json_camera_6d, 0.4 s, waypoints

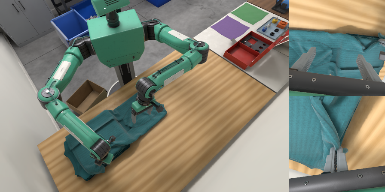R -231 361 950, -14 57 81, 93 37 -9, 3. L -14 106 889, -10 68 72, -78 40 -48, 90. Base. Camera 1900, -7 -51 -86
{"right": {"position": [-0.231, 0.361, 0.950], "rotation": [0.348, -0.735, 0.582, 0.926, 0.365, -0.093], "gripper": 0.003}, "left": {"position": [-0.014, 0.106, 0.889], "rotation": [0.615, 0.615, -0.493, -0.782, 0.395, -0.483], "gripper": 0.090}, "base": [0.000, 0.000, 0.000]}

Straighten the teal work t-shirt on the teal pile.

{"right": {"position": [-0.256, 0.343, 0.917], "rotation": [0.621, -0.564, 0.544, 0.779, 0.516, -0.356], "gripper": 0.002}, "left": {"position": [-0.014, 0.106, 0.889], "rotation": [0.615, 0.615, -0.493, -0.782, 0.396, -0.482], "gripper": 0.090}, "base": [0.000, 0.000, 0.001]}
